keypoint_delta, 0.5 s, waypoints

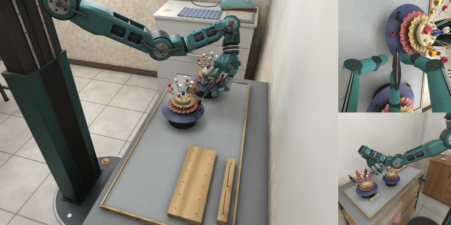R 153 542 808, -49 85 -18, -68 -24 69, 31, tips 0 -24 152, 21 12 153, -21 12 153. Base. Camera 675, -1 63 78, 100 1 0

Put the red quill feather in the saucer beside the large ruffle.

R505435316542512501545528519t500499500i501500500m500500500 B500500500
